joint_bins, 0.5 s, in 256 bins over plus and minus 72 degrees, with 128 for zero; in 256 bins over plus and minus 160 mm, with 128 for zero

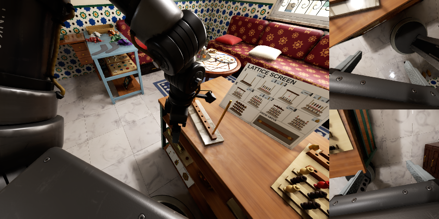R joints 34 138 -76 102 -52 32 -75, 55 -728 994, 0 0 -100, -56 -83 0, 110. L joints 140 8 -123 129 -41 25 130, 376 89 1009, 0 0 -100, -97 -22 0, 110. Torso joints 667. Base. Head 23 47. Camera 124 31 1363, 63 27 -73, 40 -92 0

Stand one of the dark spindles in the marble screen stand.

128 128 128 128 128 128 128 255 128 128 128 128 128 128 128 255 128 128 128 159 128 128
